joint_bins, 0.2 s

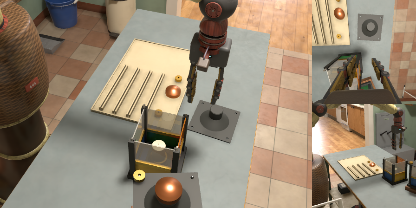R joints -6 44 17 57 -1 61 -95, 791 79 230, 1 -1 -100, 98 19 1, 48. Torso joints 326. Base. Camera 977 -569 881, -31 62 -72, 88 47 2

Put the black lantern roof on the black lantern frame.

117 138 126 119 129 129 142 111 128 128 128 128
